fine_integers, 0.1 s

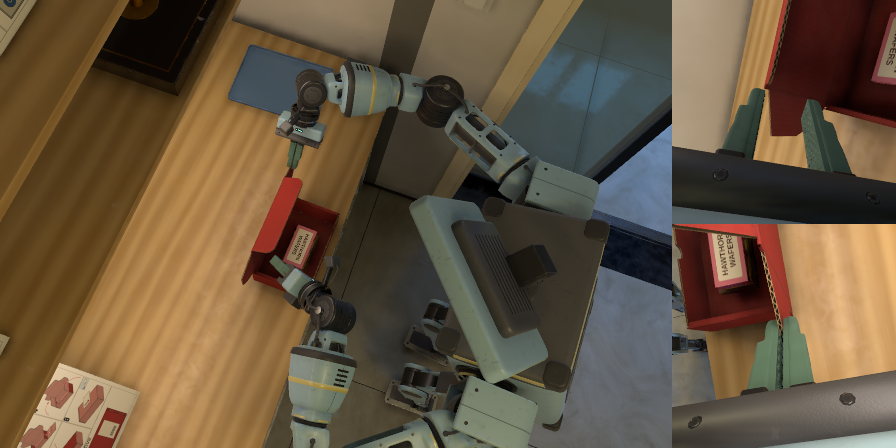R 629 -176 185, -3 56 -83, 100 6 0, 2. L 534 100 261, 72 -39 -57, -63 -5 -77, 32. Base. Camera 367 435 1591, 7 -34 -94, -92 -38 7
62904,-17594,18477,-18246,-19292,-5595,202,53432,9977,26145,-16488,19098,-12413,3249,0,0,0

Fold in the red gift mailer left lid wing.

62909,-17580,18467,-18241,-19286,-5576,28,54824,12380,26320,-19044,20602,-11358,3249,17,-7,0
